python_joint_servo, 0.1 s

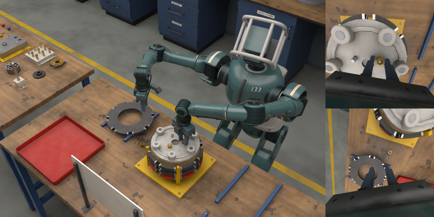R joints 102 71 -85 102 -82 105 93, 419 -379 232, 0 0 -100, 87 49 0, 29. L joints 112 -9 -108 70 -62 79 62, 441 -110 184, 1 1 -100, 18 98 1, 29. Torso joints 358. Base. Camera 1380 627 1490, -54 -50 -68, -65 76 -3
right.servo_j([1.785, 1.244, -1.488, 1.788, -1.439, 1.837, 1.619])
right.gripper.move(0.029)
left.servo_j([1.960, -0.148, -1.890, 1.226, -1.081, 1.382, 1.080])
left.gripper.move(0.029)
torso.move(0.358)
base.move(0.000, 0.000, 0.000)

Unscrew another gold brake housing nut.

left.servo_j([1.918, -0.129, -1.833, 1.241, -1.153, 1.413, 0.593])
